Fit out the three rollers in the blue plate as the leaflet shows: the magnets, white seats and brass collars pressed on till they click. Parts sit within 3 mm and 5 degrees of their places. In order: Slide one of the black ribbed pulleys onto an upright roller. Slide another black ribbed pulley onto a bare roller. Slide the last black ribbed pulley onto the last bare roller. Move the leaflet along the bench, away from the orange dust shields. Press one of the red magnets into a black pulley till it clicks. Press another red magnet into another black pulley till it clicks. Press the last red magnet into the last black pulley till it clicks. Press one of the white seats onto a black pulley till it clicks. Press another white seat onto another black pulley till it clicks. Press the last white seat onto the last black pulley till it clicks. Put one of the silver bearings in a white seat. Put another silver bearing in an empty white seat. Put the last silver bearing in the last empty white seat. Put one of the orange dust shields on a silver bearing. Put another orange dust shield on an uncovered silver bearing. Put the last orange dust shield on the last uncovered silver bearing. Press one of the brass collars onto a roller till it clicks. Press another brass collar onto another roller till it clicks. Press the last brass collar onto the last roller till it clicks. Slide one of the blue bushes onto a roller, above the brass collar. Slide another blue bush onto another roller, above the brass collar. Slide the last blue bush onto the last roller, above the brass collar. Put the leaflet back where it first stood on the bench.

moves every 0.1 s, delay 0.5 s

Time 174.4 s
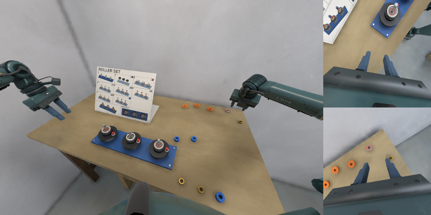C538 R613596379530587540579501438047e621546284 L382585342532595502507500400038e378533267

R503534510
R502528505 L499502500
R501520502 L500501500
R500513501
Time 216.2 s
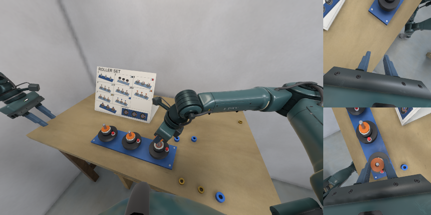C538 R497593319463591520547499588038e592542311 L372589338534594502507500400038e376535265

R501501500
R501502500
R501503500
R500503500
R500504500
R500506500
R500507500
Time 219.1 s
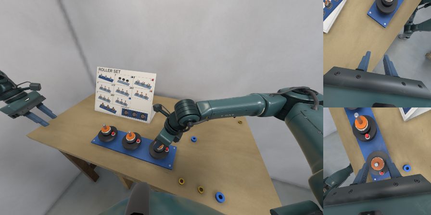C538 R499595319463591520547499588050e594541310 L379586335534594502506500400038e373533259

R553493523499503498500 L553500482499502500500
R554496524499503498500 L554500482500503499500
R554498524499504498500 L554500482500503499500e503495506
R553501523499504498500 L553501482e505494510
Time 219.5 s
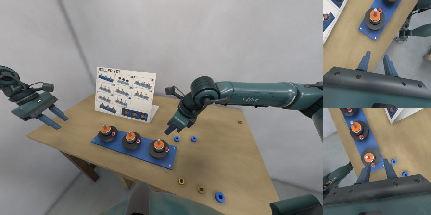C538 R514584326465592520550500587038e608538300 L400585329534594502503501400038e370532253

R552503522499503498500 L553502483500502499500e508493515
R548506520499503498500 L553503483500503499500
R541509518 L553503482
R531513514500502499500 L553504482500502500500
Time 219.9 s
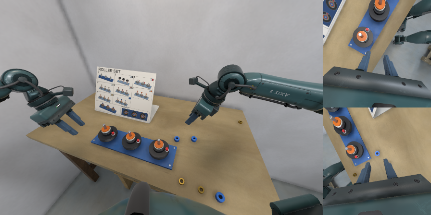C538 R536581335468593520554500584038e619539287 L422585321534594500500500400038e371531254

R522515510500502499500 L553504483500502500500
R513514506 L553505482500503499500e523491530
R506510503 L552507482e527490531
R501505501 L552508482500502499500
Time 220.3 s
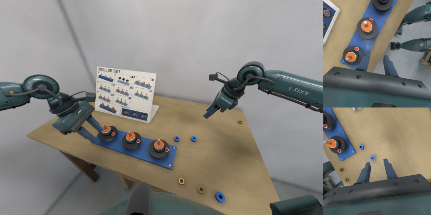C538 R557583344471594520557501582038e624541279 L444586314534594499496500400038e375529261

L552508483500502500500
L552510483500502500500
L552513483500502499500
L551516483500502499500e547500530
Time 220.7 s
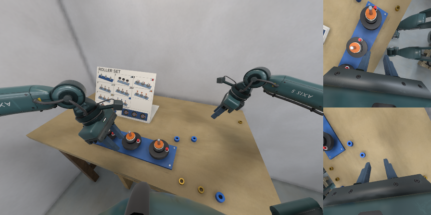C538 R565589347472594520559501581038e625542277 L469588305534594498493500400038e384525274

L549518484500502499500e551502527
L547522484500502500500e550506524
L544526485500502500500e549512520
L536530488500502499500e541516515
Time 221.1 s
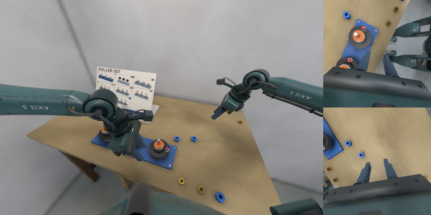C538 R565589347472594520559500581038e625542277 L488592299533594497491500400038e401524288

L528531492e535517510
L517529495
L510526497
R500500500 L504519499500500500500
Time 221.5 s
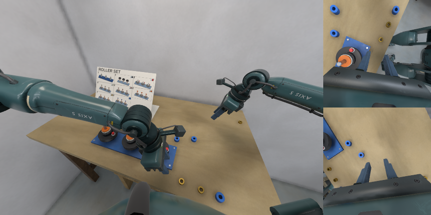C538 R565590347472594520559500581038e625542277 L509600292533594496488500401038e422526298

L502513500
hold
L500502500
hold
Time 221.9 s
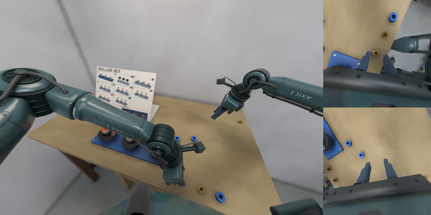C538 R565589347472594520559500581038e625542277 L519612289534594495486500401038e433532301

hold
L499502501
L499504502
L499507502
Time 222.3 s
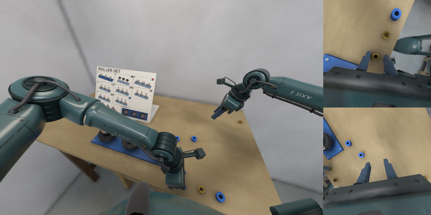C538 R565589347472594520559500581038e625542277 L520617289534594495486500401038e434534302

L499508501
L500507500
L500506500
L500504500
L500503500
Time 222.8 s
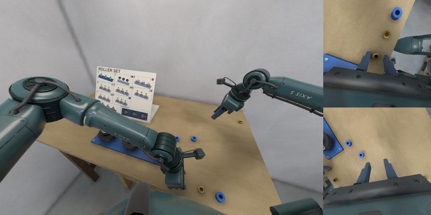C538 R565589347472594520559500581038e625542277 L520618289534594495486500401038e434535302

hold
hold
L500500500500500500462
hold
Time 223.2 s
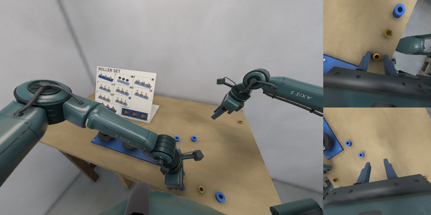C538 R565589347472594520559500581038e625542277 L520621289534594495486500401038e434537302

hold
hold
hold
hold
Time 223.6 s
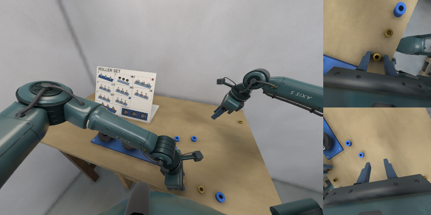C538 R565589347472594520559500581038e625542277 L520621289534594495486500401036e434537302

hold
hold
L500494500
L499486500
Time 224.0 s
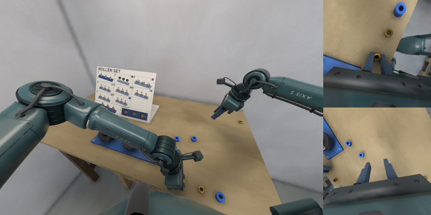C538 R565589347472594520559500581038e625542277 L520621289534594495486500401020e434537302

L496474502500499500500
L491465506500497500500
L481459511500494500500
L472460516500491500500e465473488
L464466521500488500500e459477484
L460472524500486500500e457481480
L456478525500485500500
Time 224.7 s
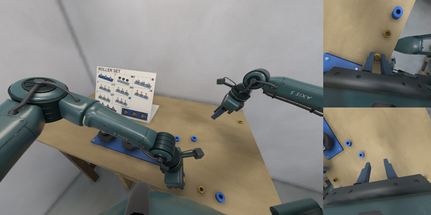C538 R565589347472594520559500581038e625542277 L519614290534594496487500401020e430532301

R500499500 L455482527500485501500
L454487527500485501500
L453490528500484500500
L452492528500484500500
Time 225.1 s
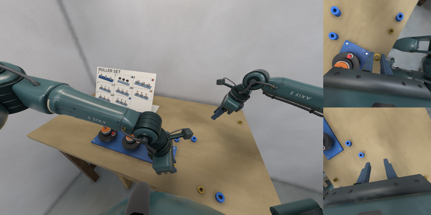C538 R565590347472594520559500581038e625542277 L506599297534594501502500400020e414523295

L451494529500483501500
L451496529500483501500e475500476
L452497528500484500500
L452498528500484500500
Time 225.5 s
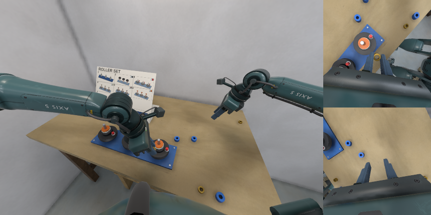C538 R565589347472594520559500581038e625542277 L487591308533594508523500403020e397521284

L451499528500483501500
L452500528500484501500
L454501528500484500500
L458503525500486500500
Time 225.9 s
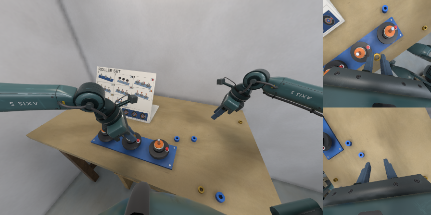C538 R565589347472594520559500581038e625542277 L467589320531594516546500411020e385522274

L464505521500488500500e495502493
L472507516500490501500
L479508512501493501500
L488509507500496500500
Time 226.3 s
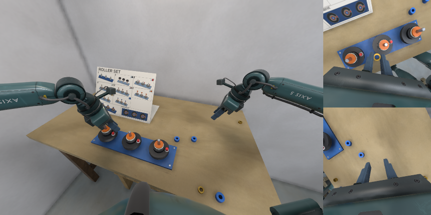C538 R565590347472594520559500581038e625542277 L447589331526594522565500424020e379525267

L495507503500498500500
L499504501
hold
hold
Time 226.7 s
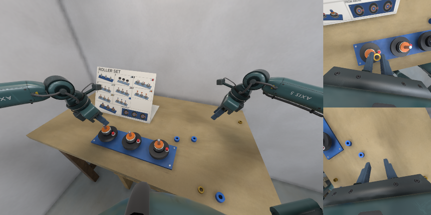C538 R565590347472594520559500581038e625542277 L433591339522594526577500436020e378526265

hold
L500500500
hold
L500501501
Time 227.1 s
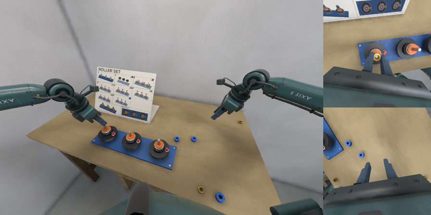C538 R565590347472594520559500581038e625542277 L431594341521594527578500438020e377527265

L500502501
L500504500
L500505499
L500506499
L500506500
L500508500
L500507500
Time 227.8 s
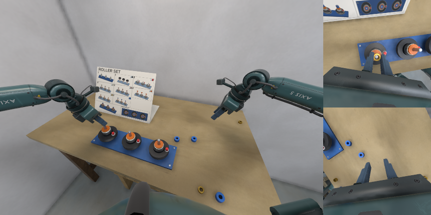C538 R565590347472594520559500581038e625542277 L431594341521594527578500438020e378528266

L500508500
L500508500
L500508500
L500506500
